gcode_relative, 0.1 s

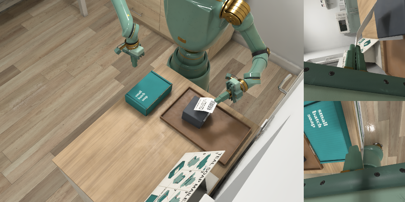R 527 -43 956, 6 14 -99, 1 -99 -14, 0. L 455 415 975, 93 -32 -16, -2 38 -92, 0. Base. Camera 1219 616 2061, -43 -34 -84, -64 77 2

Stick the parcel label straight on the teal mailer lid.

T2 G91 G1 X7.7 Y-19.1 Z-0.3
